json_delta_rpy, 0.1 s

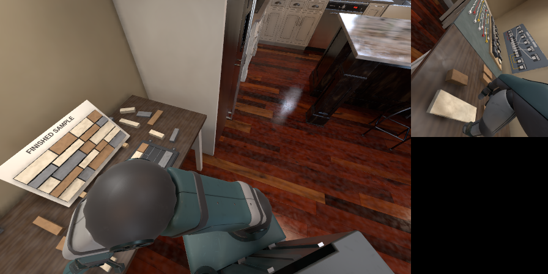R 134 536 883, 37 14 -92, -36 93 0, 38, tips 15 11 124, 15 83 125, 6 44 74. Base. Camera 10 148 1573, 57 -20 -80, -33 -94 0

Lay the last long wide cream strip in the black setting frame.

{"arm": {"position": {"x": 0.1, "y": 0.1, "z": -10.9}}}
